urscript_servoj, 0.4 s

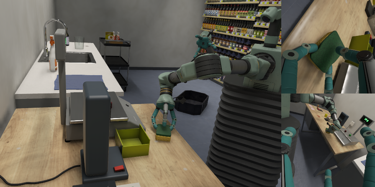R joints 53 34 -11 109 -88 104 -148, 408 -111 330, -19 96 -19, 98 18 -7, 142, tips 0 -82 147, 71 41 147, -71 41 147. L joints 103 64 -129 105 -159 131 108, 367 555 41, -29 66 -69, -28 64 72, 49, tips 0 27 146, 31 -16 148, -31 -16 147. Torso joints 371. Camera 64 1412 513, 42 -84 -34, -88 -48 8
servoj([0.9177, 0.5875, -0.1843, 1.8949, -1.5374, 1.8184, -2.5852]) # right
rq_move(0) # right
set_thumb([0.000, -0.082, 0.147]) # right
set_index([0.071, 0.041, 0.147]) # right
set_middle([-0.071, 0.041, 0.147]) # right
servoj([1.7969, 1.1084, -2.2489, 1.8323, -2.7694, 2.2946, 1.8889]) # left
rq_move(168) # left
set_thumb([0.000, 0.027, 0.146]) # left
set_index([0.031, -0.016, 0.148]) # left
set_middle([-0.031, -0.016, 0.147]) # left
set_torso([0.371])

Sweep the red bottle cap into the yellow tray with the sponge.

servoj([0.9174, 0.5877, -0.1838, 1.8957, -1.5372, 1.8183, -2.5847]) # right
servoj([1.8500, 1.1272, -2.2743, 1.8831, -2.7955, 2.2969, 1.8425]) # left
rq_move(205) # left
set_thumb([0.000, 0.021, 0.145]) # left
set_index([0.022, -0.013, 0.145]) # left
set_middle([-0.021, -0.012, 0.145]) # left
